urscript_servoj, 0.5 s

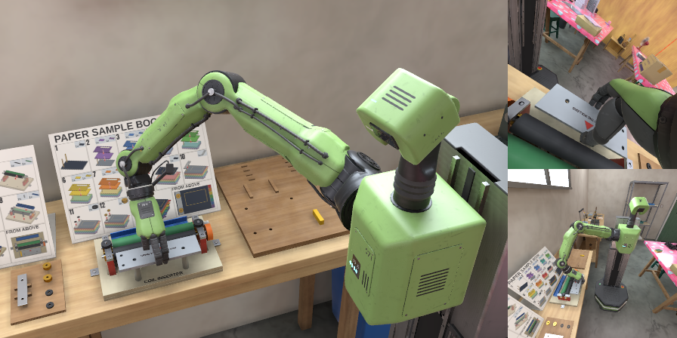R joints -53 129 78 62 51, 450 -400 94, 0 -1 -100, -1 100 -1, 57, tips 15 11 124, 24 83 126, 7 84 125, -11 43 56. Torso joints 647. Base. Camera 532 629 1052, -25 -77 -58, -95 31 -1
servoj([-0.9321, 2.2523, 1.3567, 1.0897, 0.8946])
rq_move(102)
set_thumb([0.015, 0.011, 0.124])
set_index([0.024, 0.083, 0.126])
set_middle([0.007, 0.084, 0.125])
set_ring([-0.011, 0.043, 0.056])
set_torso([0.647])
set_base([0.000, 0.000, 0.0000])

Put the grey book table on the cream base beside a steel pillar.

servoj([-0.9517, 2.2625, 1.3629, 1.0632, 0.8925])
rq_move(142)
set_thumb([0.017, 0.023, 0.123])
set_index([0.024, 0.076, 0.125])
set_middle([0.006, 0.079, 0.125])
set_base([0.000, 0.000, 0.0005])
